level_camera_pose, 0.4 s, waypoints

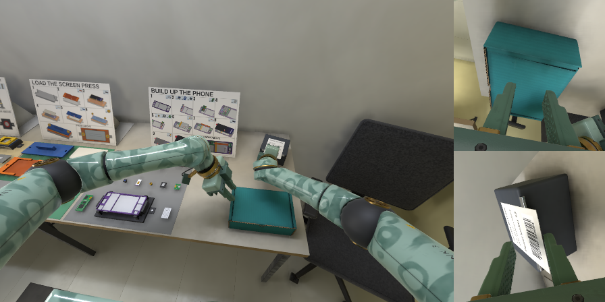R 193 560 529, 33 47 82, -18 88 -44, 34. L 15 519 313, 50 86 -7, 14 0 99, 33. Base. Camera 648, 0 72 70, 100 0 0
R548640382533547582482588456034 L504630328550586493514500599033 B500500500

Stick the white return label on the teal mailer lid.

R548640382533547582482588456000
